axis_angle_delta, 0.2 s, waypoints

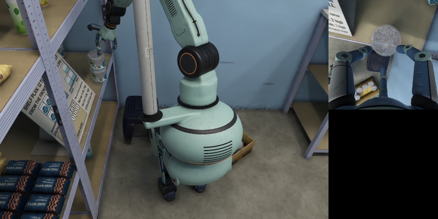R 494 314 678, 21 34 -92, 84 -55 -1, 66, tips 0 -39 147, 37 21 147, -36 21 147. Base. Camera -818 392 1393, 71 -23 -66, -29 -96 2

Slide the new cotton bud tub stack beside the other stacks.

position: -1.8 -2.6 0.0; rotation: -0.18 -0.34 0.92 25.5; gripper: 5.6; thumb: 0.0 0.4 0.0; index: -0.4 -0.2 0.0; middle: 0.4 -0.3 0.0
base: 0.0 0.0 0.0
